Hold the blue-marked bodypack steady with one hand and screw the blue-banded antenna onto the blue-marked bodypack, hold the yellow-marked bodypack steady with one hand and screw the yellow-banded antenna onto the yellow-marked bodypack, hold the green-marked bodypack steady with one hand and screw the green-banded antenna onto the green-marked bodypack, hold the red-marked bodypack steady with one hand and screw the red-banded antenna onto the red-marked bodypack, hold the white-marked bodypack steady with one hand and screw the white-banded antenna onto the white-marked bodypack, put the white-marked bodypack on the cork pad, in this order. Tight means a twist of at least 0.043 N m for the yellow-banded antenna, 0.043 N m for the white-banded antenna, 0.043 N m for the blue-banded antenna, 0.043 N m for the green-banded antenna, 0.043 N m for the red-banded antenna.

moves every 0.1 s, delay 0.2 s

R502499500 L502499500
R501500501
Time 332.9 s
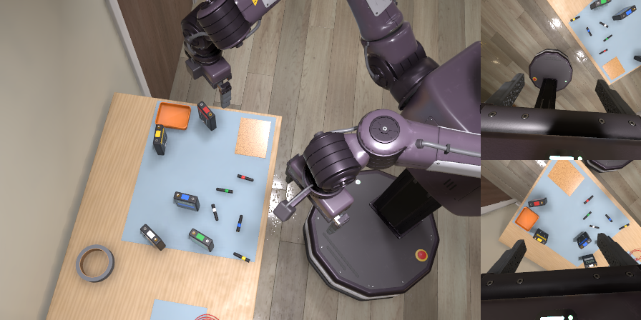C568 R482731392500600500558500419110e545660432 L532707314500600500442500581110e620644305

R500502505500499501500
R497506511500498503500
R495511517501497504500
R493516522501495506500e504508514
R491523524500493507500e506511519
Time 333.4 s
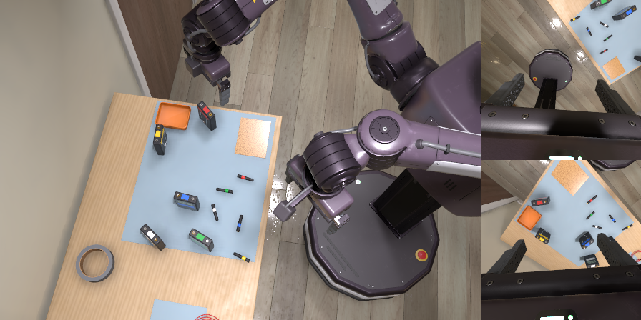C568 R480733395497600500560502420110e545661434 L532706314500600500442500581110e620644306

R491529524500492508500e505517523
R492534520500491509500e505522525 L502500499
R493539514499489510500e504526525
R494543504498487510500e503530524
R497545492497487511500e501533522
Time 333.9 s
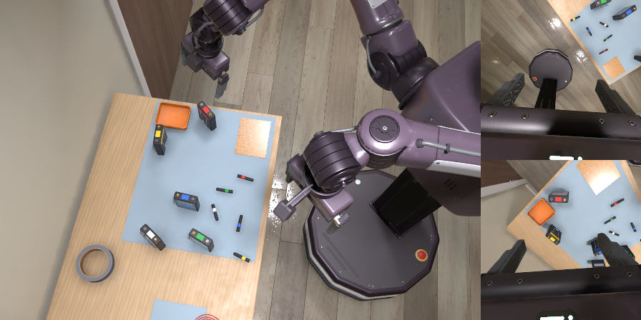C568 R475749407483599499571511430110e549669446 L532707314500600500442500581110e620644305

R500545479496486512500e499536520
R503541466495485513500e496536515
R507536454494485513500e493538511
R511529446493486513500e491538507
R514521442493487512500e489535503
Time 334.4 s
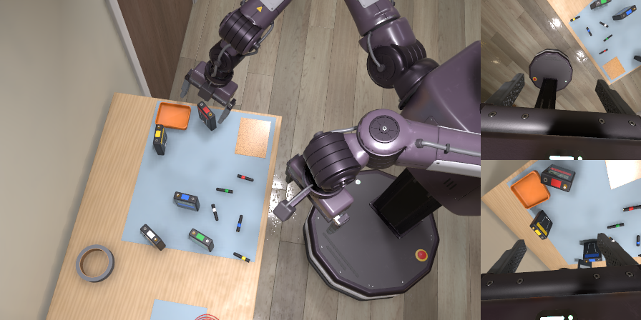C568 R473774397465592484583523450110e550687457 L532707314500600500442500581110e620644305

R517513441493488512500e488530499
R519506443493489511500e488527497
R521500448493490510500e487522495
R520497455494492509500e489518495
R519496464495494507500
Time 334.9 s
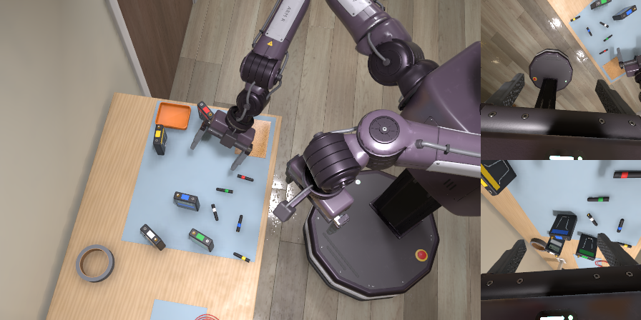C568 R481783365452579463587537466110e544706458 L532707314500600500442500581110e620644306

R515495472496495505500
R512496481498497504500
R507497490499498502500
hold
hold
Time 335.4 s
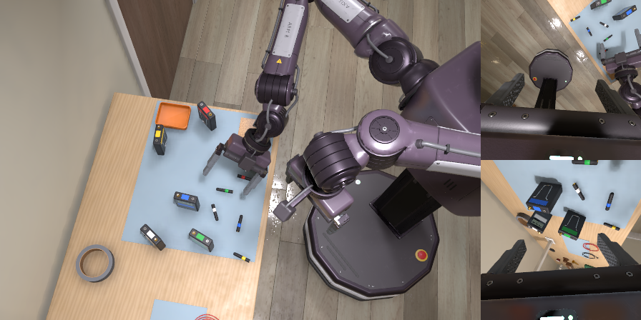C568 R489781349447571453585544471110e539713455 L532707314500600500442500581110e620644306

R502499500
hold
hold
R503498499
hold
hold
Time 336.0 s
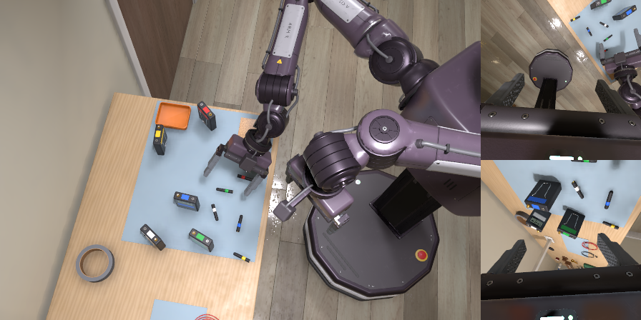C568 R489781349448571453585544472110e539713455 L532707314500600500442500581110e620644306

hold
R505507494502500495460 L498507498502494504460
R508516488505500488460 L493517495505486508460
R510525481509500481460e467528466 L488527491509478511460
R513532477511500476500 L485533488512473513460
R515536475513500475500 L484535488515471514460
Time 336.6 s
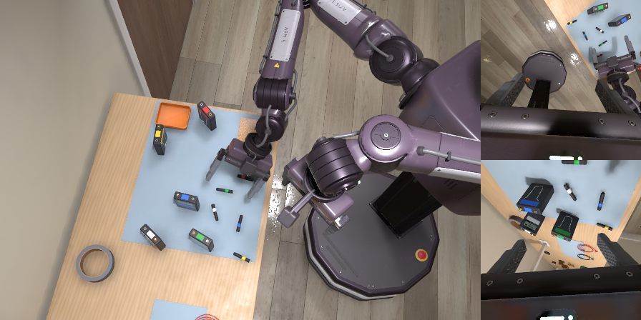C568 R491784347454577455589537473110e534717451 L530710313494600503434494575106e620645300

R516536477513500476460 L484535489516471513460
R513528484509500484460 L485534490518472512463
R508518492505500492460 L485533492520473512500
R504509498502500497500 L485533492522474511500
L485533490524475510500
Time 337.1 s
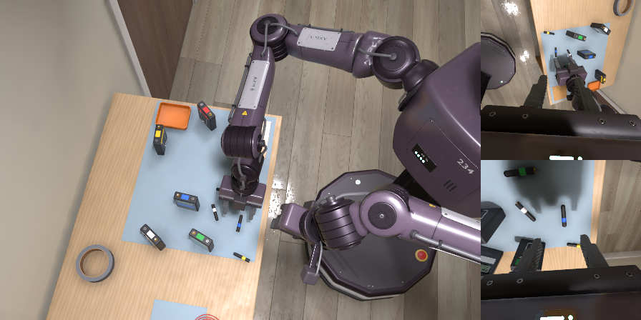C568 R498803334491596473597503478051e519732425 L520730306465592520411461524034e619655268

L484534489525476508500
R501499500 L484534488527478507500
L484533489528480507500
L485533489529481507500e502552476
L485533489531482506500e502554481
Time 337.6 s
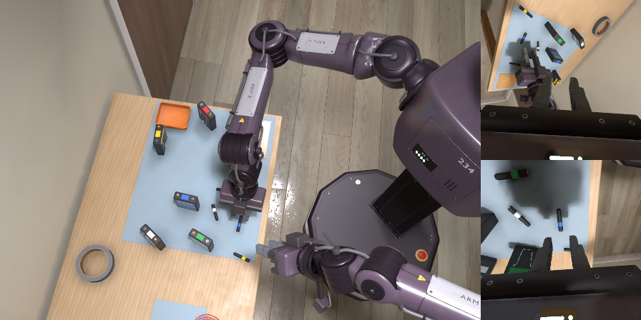C568 R498805334494596474597500478026e518733423 L511749301438571535422451461026e620678246

L485532488532484505500
L485532488533487505500
L486532488534489505500
L486532488534490504500
L487530488533492504500
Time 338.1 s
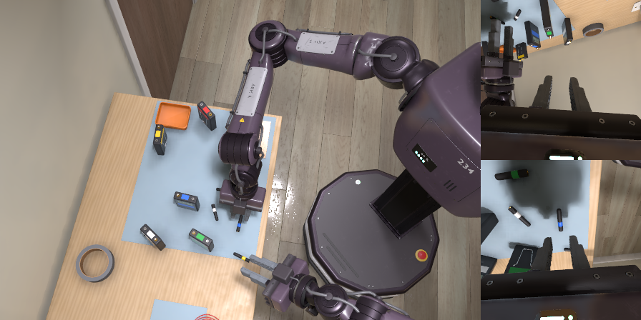C568 R498805334494596474597500478026e518733423 L501767295420540544446483418026e621708236

L491523492525496504500
L496513495515498503500
L499504499507499502500
hold
hold
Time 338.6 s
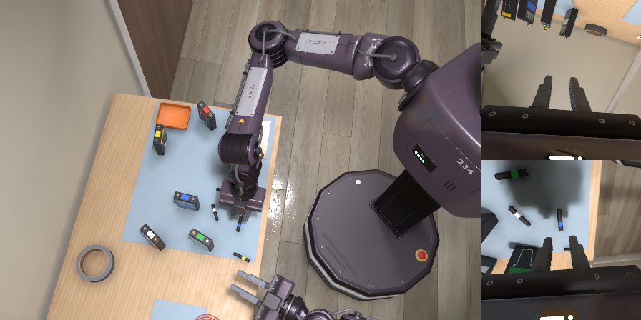C568 R498805334494596474597500478026e518733423 L495781289413512547456525413026e620735240

hold
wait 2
R500499500 L501498500
L501497500
hold
hold
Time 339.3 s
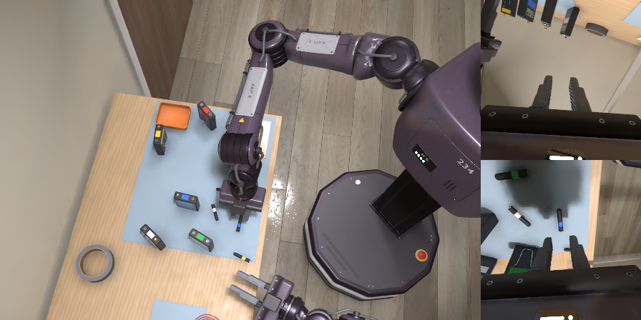C568 R498805334494596474597500478026e518733423 L495782289413511547456526414026e620736240

hold
R500508498
R500517495
R500524493
R499526492501501500500
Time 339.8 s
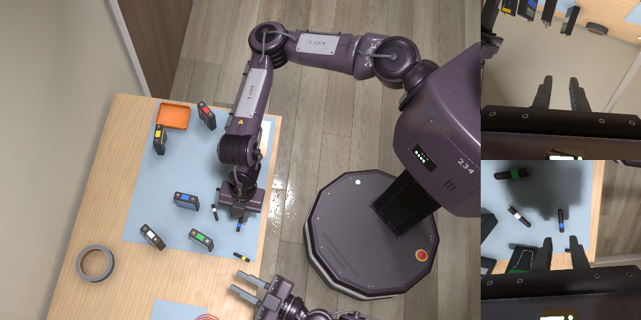C568 R498808333494597475597500478026e518734423 L495781289413511547456526414026e620735240

R500524494
R500518495500500500500e499505491
R501511497
R501506498499500500474
hold
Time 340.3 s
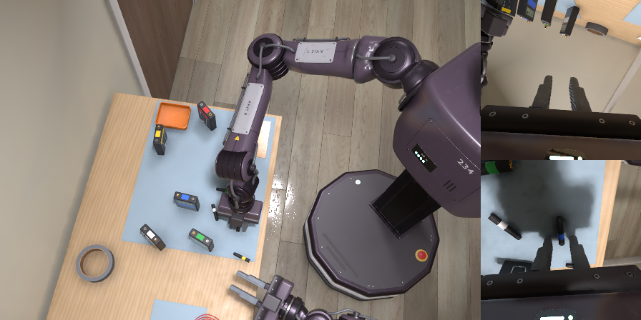C568 R497820330494597475597500477026e518739418 L495781289413511547456526414026e620735240

hold
hold
hold
hold
hold
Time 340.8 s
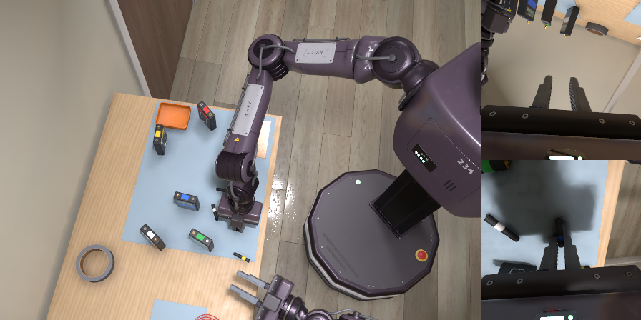C568 R497821329494597475597500477009e518739418 L495781289413511547456526414026e620735240

hold
R501494501
R501486501500501501500
R500473498498507501500
R498462494494514501500
R495454489489522501500
R493452485485529501500
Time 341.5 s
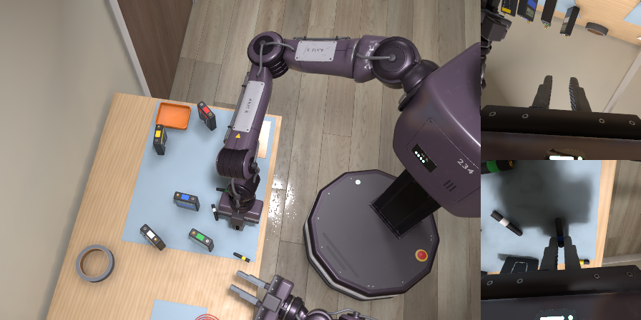C568 R497815329492596474596500473009e518737419 L495781289413511547456526414026e620735240

R492455482481533500500
R491459481479533498500
R491464480477533496500
R492470479475532495500e504502508
R491476480473530494500e505502509
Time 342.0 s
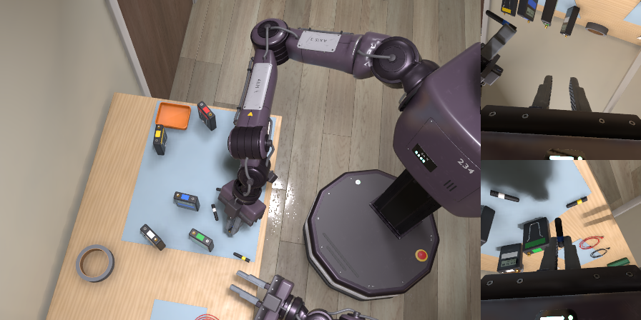C568 R492791321473585456569485429009e519734426 L495781289413511547456526414026e620735240

R492480480471529493500
R493486480469527492500
R492491479468525491500
R492497479467522491500
R493502479467520490500
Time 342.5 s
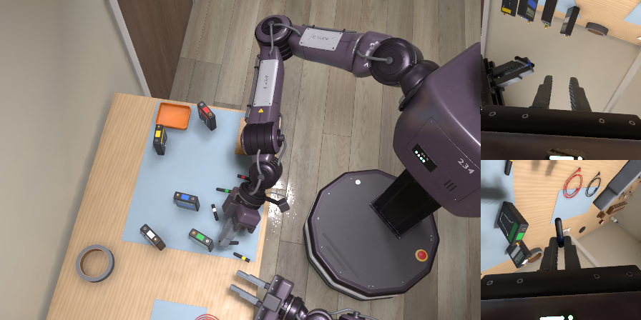C568 R487779310452562438517438424009e523737430 L495781289413511547456526414026e620735240

R494508480469517490500e509529487
R496512482473513492500
R498511486481508495500
R500508490489504497500
R501503494495502499500
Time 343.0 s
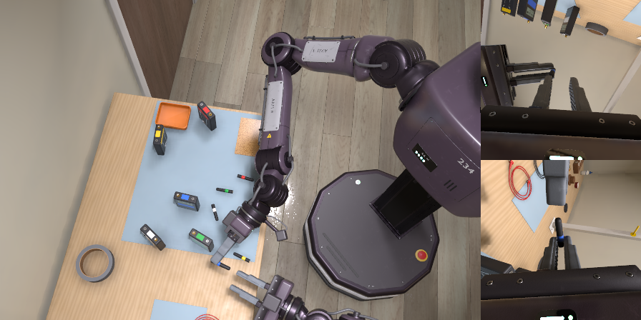C568 R483781298437534430481406471009e528751426 L495781289413511547456526414026e620735240

R502501498
hold
hold
L495500503
L489501506500499500500
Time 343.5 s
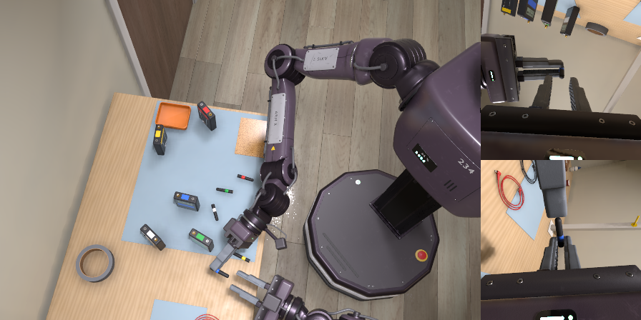C568 R482783296435528429478404482009e530756423 L495781289413511547456526414026e620735240

L487502508
L487502507
L491501506
L496500504500500500474
hold
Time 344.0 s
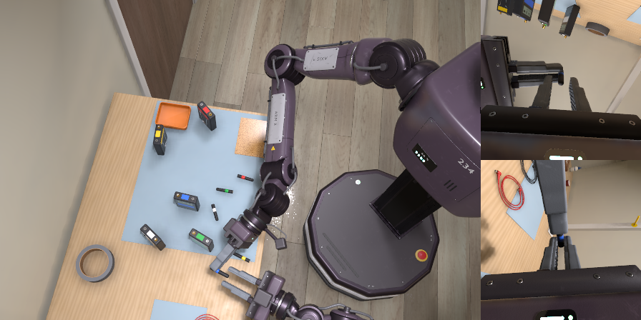C568 R482783296435528429478404482009e530756423 L489782292412511547457526413026e615737243

L501499500
hold
hold
hold
hold
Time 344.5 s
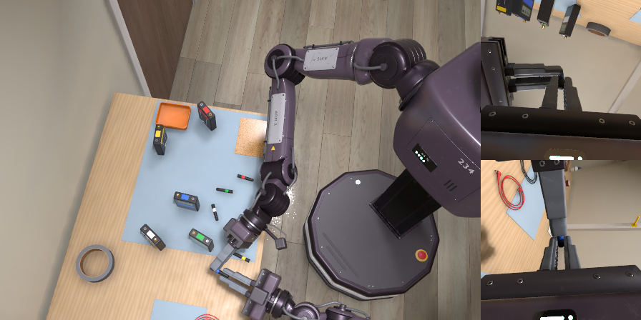C568 R482783296435528429478404482009e530756423 L488782293412511547457526413008e614738244

hold
R501499500500500500517
hold
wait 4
R506497505
R514494514
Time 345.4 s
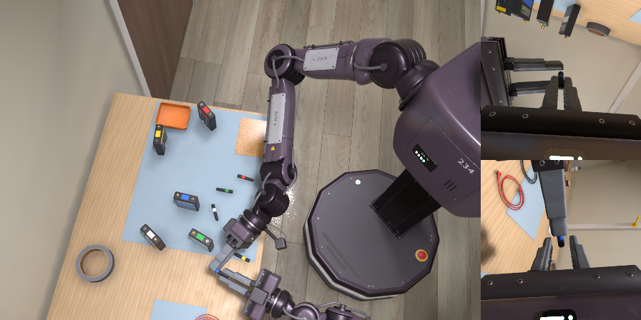C568 R482783296435528429478404482026e529756423 L488782293412511547457526413008e614738244

R514495525507502503516
R508500536519506507500e497486514
R501505539529508509500e494486507
R495508538533509509500
R492510536535508507500
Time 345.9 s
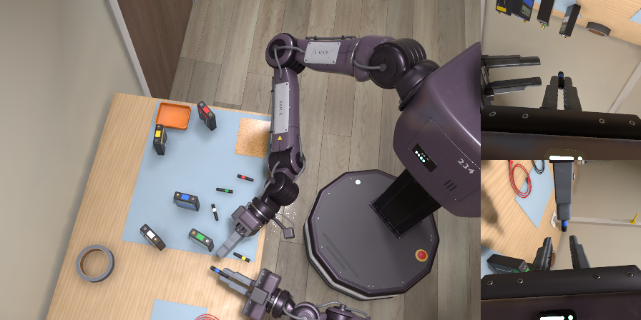C568 R487782306431534436481406470030e530751430 L488782293412511547457526413008e614738244

R491511535536507504500
R490510535536506502500
R491511535537505500500
R490512535537504497500
R490514534536503495500
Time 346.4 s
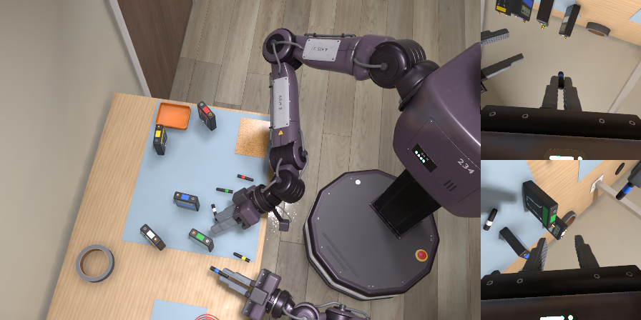C568 R482787326420555476483442421042e529750429 L488782293412511547457526413008e614738244

R491514529531503494500
R493511520520502495500
R496508511510501497500
R499503504504501499500
hold
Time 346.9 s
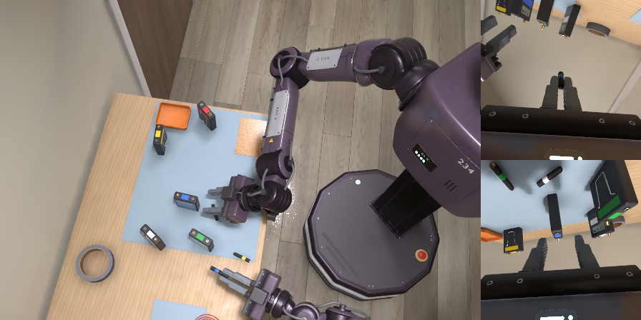C568 R476795342425564515477496403042e534761423 L488783293412511547457526413008e614738244

hold
hold
R494507502
R487515503500500501500
R482521504
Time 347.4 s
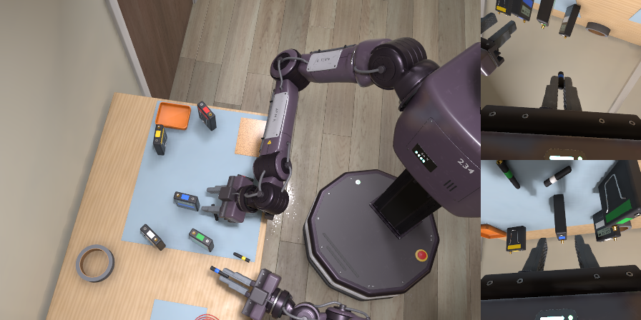C568 R476796343426564518476500403042e534761422 L488782293412511547457526413008e614738244

R480523505
R482521505
R486517504
R492510502
R497505501500499500460
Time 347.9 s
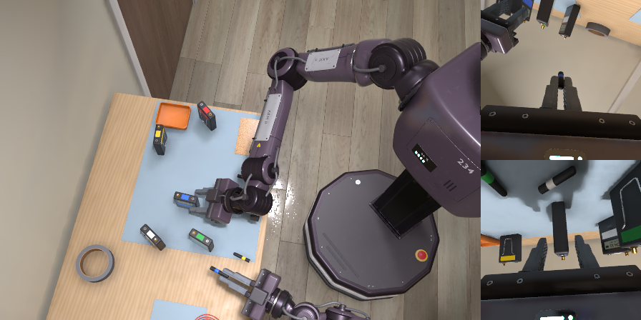C568 R466807345425564518476500403042e532759422 L487783293412511547457526413008e614738244

R499502500500499500460
R501500500500500500460
R502499500500500500460
hold
hold
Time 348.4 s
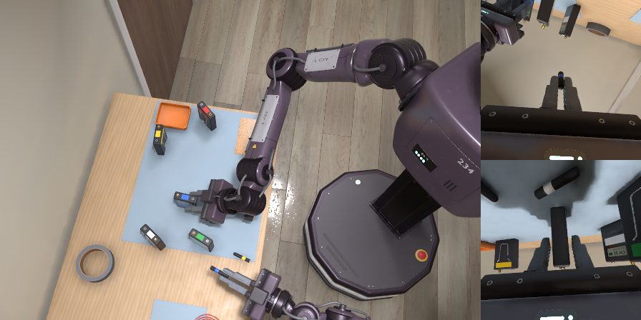C568 R463810346425564518476499403025e531758421 L488782293412511547457526413008e614738244

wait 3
R501499500
hold
hold
R501496500 L502497502507499493500
R501493500 L502494505515498485500
R501489500 L503491507522497478500e500489496
R502486500 L504489509528495472500e500488496
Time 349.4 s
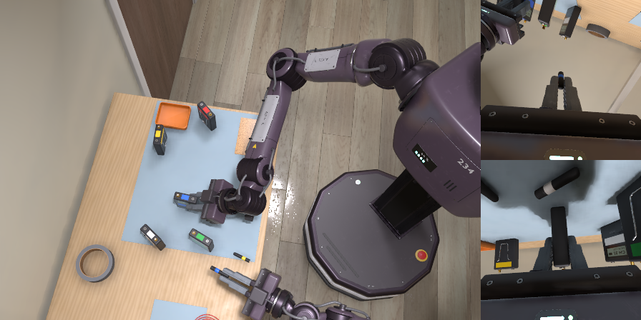C568 R463810346425564518477500403021e531759422 L488782293413513547459531414008e614737244

R503481499500500501500 L504488509530492469500e500490497
R504479498501498501500 L505489510530490469500e499492498
R505477497502496502500 L505488510530488469500e495493500
R508476496503495503500 L504488509529486468500
R511475494505492504500 L504488510528485468500
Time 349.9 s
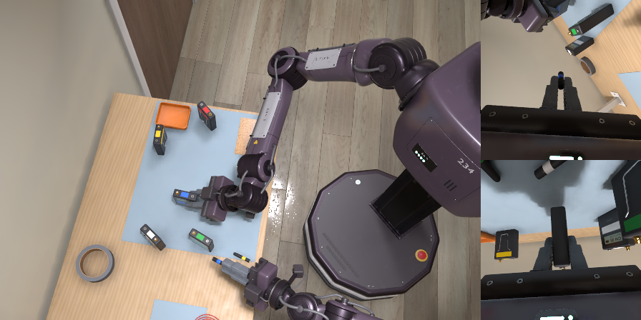C568 R464802346425563517478500402021e532759423 L489777298418532548498582442008e615732242

R514477491507490504500 L505488510527483469500
R516478490508489505500 L505489509526481469500
R518481489508488506500 L505489509525479469500
R519485488508487507500 L505488509524477469500e482491511
R520487488509488507500 L505488510523476469500
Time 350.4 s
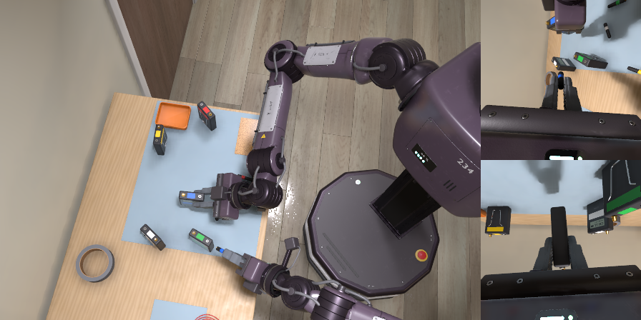C568 R470790342418557511494509401021e529754425 L491771303429553547559581499008e611730244

R520489488509488507500 L505488509521475470500
R521492487510488507500 L505489509520473470500
R521494487510489507500 L506488509519472470500
R522495486510490508500 L506487509517471471500
R523494486509490508500 L506488508515469471500
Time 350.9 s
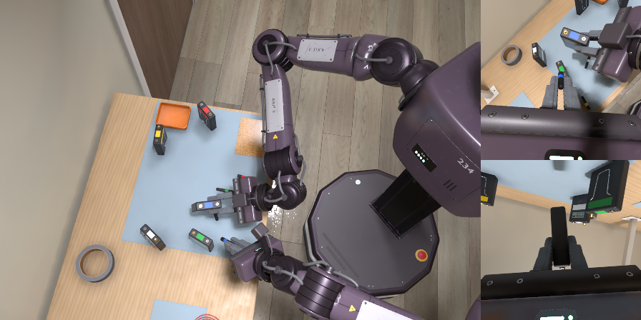C568 R480784335410544499515527405021e521741423 L492765308444571544577525558008e600726251

R522493486509491507500 L506488509514467472500e478475523
R519491488507494505500 L506487510512467472500
R516488491504496504500 L506487508510468474500e483462525
R511489494e501506495 L505491507507475481500e490465518
R506492496 L504493502504484489500e494478513
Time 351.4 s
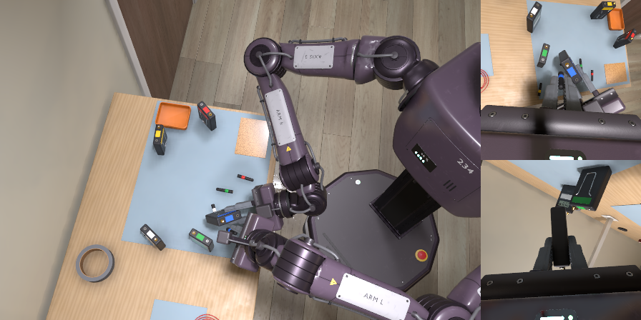C568 R491781328406533489526545415021e516736413 L495759313463585538528472592008e588715264

R503496498 L503497501502492495500e497492507
hold
hold
hold
L502499500
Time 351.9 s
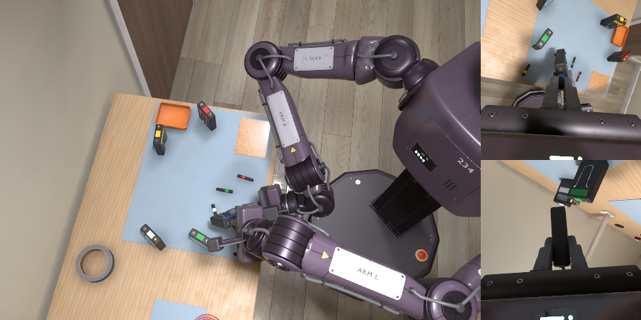C568 R494778326406532488526547416021e516738412 L496756315471589535496462593008e586705269

hold
L503499499
hold
hold
hold
L500505502
